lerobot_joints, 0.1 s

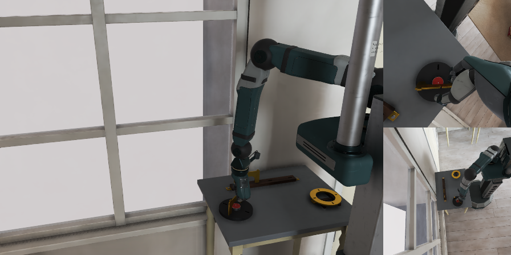R joints -42 73 102 4 -140, 397 263 77, 61 4 -79, -79 -3 -62, 12, tips 15 10 124, 20 36 70, 6 37 69. Torso joints 874. Camera -710 718 863, 90 -22 -38, -24 -97 -1
{"j1.pos": -42.4, "j2.pos": 72.9, "j3.pos": 101.9, "j4.pos": 3.9, "j5.pos": -140.3, "grip.pos": 12, "thumb_x.pos": 15.0, "thumb_y.pos": 10.2, "thumb_z.pos": 124.0, "index_x.pos": 20.4, "index_y.pos": 36.5, "index_z.pos": 70.5, "middle_x.pos": 5.7, "middle_y.pos": 37.0, "middle_z.pos": 68.8, "t1.pos": 873.9}

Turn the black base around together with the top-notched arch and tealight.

{"j1.pos": -41.9, "j2.pos": 74.2, "j3.pos": 100.6, "j4.pos": 4.9, "j5.pos": -146.0, "grip.pos": 12, "thumb_x.pos": 14.9, "thumb_y.pos": 10.3, "thumb_z.pos": 124.0, "index_x.pos": 19.9, "index_y.pos": 36.1, "index_z.pos": 70.8, "middle_x.pos": 5.8, "middle_y.pos": 37.7, "middle_z.pos": 68.2, "t1.pos": 873.9}
